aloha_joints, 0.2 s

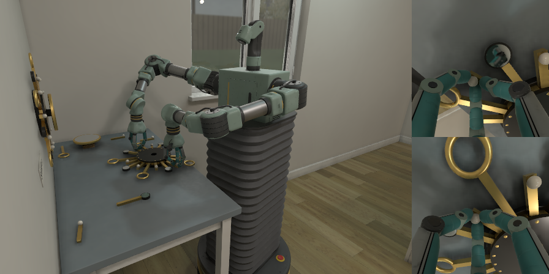R joints -48 112 15 114 -109 60 100, 378 -454 873, 4 -2 -100, -21 98 -3, 11, tips 0 -20 148, 10 1 145, -9 0 145. L joints 79 -13 -96 88 -130 102 49, 348 -176 872, -4 -1 -100, 93 -36 -3, 12, tips 0 7 145, 21 -12 148, -3 -10 146. Torso joints 378. Base. Camera 1022 684 1404, -67 -66 -35, -70 71 1
[1.387, -0.228, -1.683, 1.541, -2.274, 1.782, 0.863, 0.08, 0.000, 0.007, 0.145, 0.021, -0.012, 0.148, -0.003, -0.010, 0.146, -0.831, 1.954, 0.268, 1.988, -1.900, 1.054, 1.739, 0.07, 0.000, -0.020, 0.148, 0.010, 0.001, 0.145, -0.009, 0.000, 0.145, 0.378, 0.000, 0.000, 0.000]

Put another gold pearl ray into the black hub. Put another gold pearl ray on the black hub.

[1.383, -0.241, -1.676, 1.527, -2.278, 1.763, 0.857, 0.00, -0.001, -0.004, 0.138, -0.005, 0.004, 0.134, 0.010, 0.006, 0.133, -0.840, 1.956, 0.277, 2.001, -1.889, 1.046, 1.746, 0.00, 0.000, 0.002, 0.139, -0.008, -0.004, 0.135, 0.008, -0.005, 0.134, 0.378, 0.000, 0.000, 0.000]
